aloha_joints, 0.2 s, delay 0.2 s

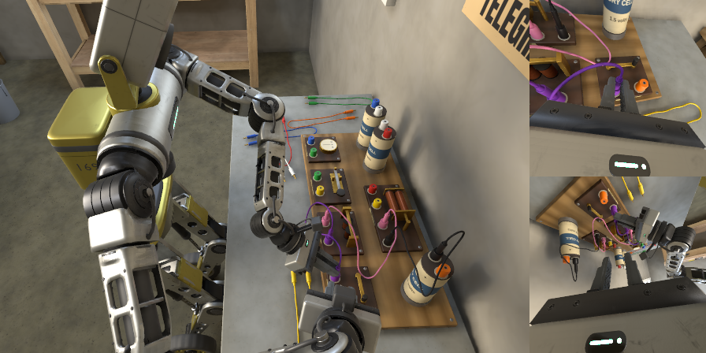R joints 21 60 9 96 -75 97 -53, 425 -348 259, 26 70 -67, -94 34 0, 24. L joints 72 -18 -110 74 19 -68 97, 461 -216 78, 76 -28 -58, -35 -94 -1, 11. Torso joints 411. Base. Camera 291 -582 845, 1 66 -75, 100 -4 -2
[1.264, -0.306, -1.924, 1.289, 0.334, -1.195, 1.694, 0.10, 0.365, 1.049, 0.150, 1.682, -1.303, 1.687, -0.929, 0.22, 0.411, 0.000, 0.000, 0.000]

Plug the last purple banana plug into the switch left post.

[1.264, -0.306, -1.924, 1.289, 0.335, -1.195, 1.694, 0.21, 0.365, 1.048, 0.150, 1.682, -1.304, 1.687, -0.929, 0.22, 0.411, 0.000, 0.000, 0.000]
